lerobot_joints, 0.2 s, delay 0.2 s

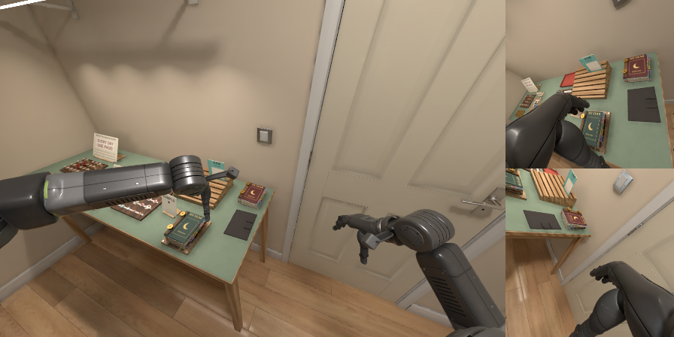R joints -19 39 38 136 52 -90 7, 295 -407 214, 0 0 -100, 100 0 0, 96, tips 15 -12 123, 21 106 124, 4 106 125, -13 107 122, -28 104 102. L joints 100 21 -99 101 61 -77 85, 502 13 297, 0 0 -100, -100 0 0, 96, tips 15 12 123, 21 -106 124, 4 -106 125, -13 -107 122, -28 -104 102. Torso joints 396. Base. Head -16 34. Camera 75 -30 707, 80 -22 -56, -27 -96 0
{"right_j1.pos": -19.4, "right_j2.pos": 38.7, "right_j3.pos": 38.0, "right_j4.pos": 136.0, "right_j5.pos": 51.7, "right_j6.pos": -90.2, "right_j7.pos": 6.6, "right_grip.pos": 100, "right_thumb_x.pos": 14.9, "right_thumb_y.pos": -12.0, "right_thumb_z.pos": 123.1, "right_index_x.pos": 21.1, "right_index_y.pos": 105.6, "right_index_z.pos": 124.2, "right_middle_x.pos": 3.9, "right_middle_y.pos": 106.3, "right_middle_z.pos": 125.3, "right_ring_x.pos": -12.6, "right_ring_y.pos": 106.7, "right_ring_z.pos": 121.6, "right_little_x.pos": -28.2, "right_little_y.pos": 104.4, "right_little_z.pos": 102.2, "left_j1.pos": 99.7, "left_j2.pos": 21.1, "left_j3.pos": -99.2, "left_j4.pos": 100.8, "left_j5.pos": 60.7, "left_j6.pos": -77.3, "left_j7.pos": 85.3, "left_grip.pos": 100, "left_thumb_x.pos": 15.1, "left_thumb_y.pos": 12.0, "left_thumb_z.pos": 123.1, "left_index_x.pos": 21.1, "left_index_y.pos": -105.6, "left_index_z.pos": 124.2, "left_middle_x.pos": 4.0, "left_middle_y.pos": -106.2, "left_middle_z.pos": 125.3, "left_ring_x.pos": -12.6, "left_ring_y.pos": -106.9, "left_ring_z.pos": 121.5, "left_little_x.pos": -28.2, "left_little_y.pos": -104.4, "left_little_z.pos": 102.2, "t1.pos": 396.4, "forward.pos": 0.0, "left.pos": 0.0, "turn_left.pos": 0.0, "pan.pos": -15.7, "tilt.pos": 33.8}

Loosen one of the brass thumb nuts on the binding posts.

{"right_j1.pos": -19.4, "right_j2.pos": 38.7, "right_j3.pos": 38.1, "right_j4.pos": 135.7, "right_j5.pos": 51.8, "right_j6.pos": -90.1, "right_j7.pos": 6.4, "right_grip.pos": 100, "right_thumb_x.pos": 14.9, "right_thumb_y.pos": -12.0, "right_thumb_z.pos": 123.1, "right_index_x.pos": 21.1, "right_index_y.pos": 105.6, "right_index_z.pos": 124.2, "right_middle_x.pos": 3.9, "right_middle_y.pos": 106.3, "right_middle_z.pos": 125.3, "right_ring_x.pos": -12.6, "right_ring_y.pos": 106.7, "right_ring_z.pos": 121.6, "right_little_x.pos": -28.2, "right_little_y.pos": 104.3, "right_little_z.pos": 102.2, "left_j1.pos": 99.7, "left_j2.pos": 20.8, "left_j3.pos": -99.2, "left_j4.pos": 100.5, "left_j5.pos": 60.8, "left_j6.pos": -77.3, "left_j7.pos": 85.3, "left_grip.pos": 100, "left_thumb_x.pos": 15.0, "left_thumb_y.pos": 11.9, "left_thumb_z.pos": 123.1, "left_index_x.pos": 21.1, "left_index_y.pos": -105.6, "left_index_z.pos": 124.2, "left_middle_x.pos": 4.0, "left_middle_y.pos": -106.2, "left_middle_z.pos": 125.3, "left_ring_x.pos": -12.6, "left_ring_y.pos": -106.9, "left_ring_z.pos": 121.5, "left_little_x.pos": -28.2, "left_little_y.pos": -104.4, "left_little_z.pos": 102.2, "t1.pos": 396.4, "forward.pos": 28.8, "left.pos": 78.6, "turn_left.pos": -8.4, "pan.pos": -15.7, "tilt.pos": 33.8}
